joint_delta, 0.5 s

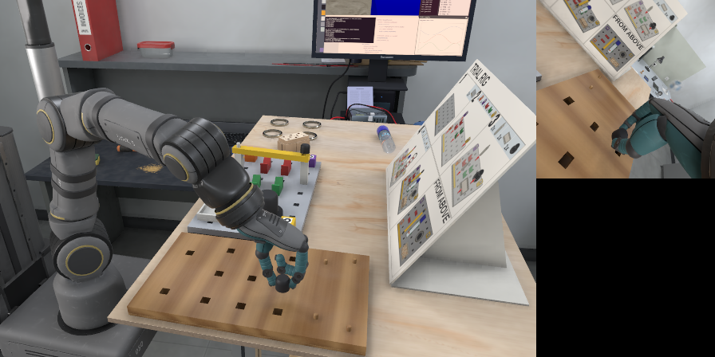R joints -42 4 -69 89 23 57 -33, 487 -131 51, 0 0 -100, 100 0 0, 6, tips 13 26 104, 13 52 105, 5 37 59. Torso joints 508. Base. Camera 576 -591 438, -21 87 -44, 97 23 -1

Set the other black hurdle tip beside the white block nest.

R491250837605098538919494t501513496i502488496m500500496
